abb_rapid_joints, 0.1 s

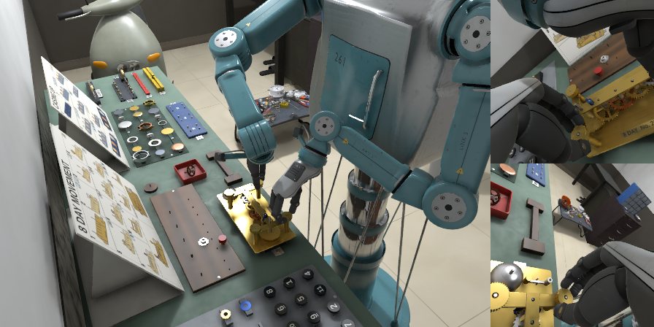R joints 71 3 -104 79 87 -105 -153, 330 -69 83, 0 0 -100, -57 -82 0, 20, tips 15 29 125, 24 63 125, 6 63 126. L joints 13 17 -59 121 -18 -101 71, 330 73 83, 0 0 -100, -97 -26 0, 20, tips 15 -29 125, 24 -63 125, 6 -64 125. Torso joints 433. Base. Camera 692 640 717, -34 -73 -59, -89 45 -4
T_ROB_R: MoveAbsJ [70.7,3.2,-104.1,79.2,86.7,-105.1,-153.4], vmax, fine, tool0;
T_ROB_R: g_MoveTo 19.7;
T_ROB_R: Set_thumb [14.7,28.5,124.8];
T_ROB_R: Set_index [24.0,63.2,125.5];
T_ROB_R: Set_middle [6.3,63.3,126.1];
T_ROB_L: MoveAbsJ [13.4,16.9,-59.3,120.7,-18.3,-100.9,70.6], vmax, fine, tool0;
T_ROB_L: g_MoveTo 19.8;
T_ROB_L: Set_thumb [15.2,-28.6,124.6];
T_ROB_L: Set_index [24.1,-62.8,125.5];
T_ROB_L: Set_middle [6.3,-64.1,125.1];
Set_torso [433.4];
Set_base [0.0,0.0,0.0];

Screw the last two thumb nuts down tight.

T_ROB_R: MoveAbsJ [70.4,3.4,-103.5,78.8,87.2,-105.0,-152.1], vmax, fine, tool0;
T_ROB_R: g_MoveTo 3.4;
T_ROB_R: Set_thumb [15.7,38.5,121.8];
T_ROB_R: Set_index [23.0,60.2,124.5];
T_ROB_R: Set_middle [6.3,58.3,124.1];
T_ROB_L: MoveAbsJ [13.6,18.0,-59.5,121.4,-17.2,-99.5,69.2], vmax, fine, tool0;
T_ROB_L: g_MoveTo 16.6;
T_ROB_L: Set_thumb [15.2,-32.6,123.6];
T_ROB_L: Set_index [23.1,-61.8,125.5];
T_ROB_L: Set_middle [6.3,-63.1,125.0];
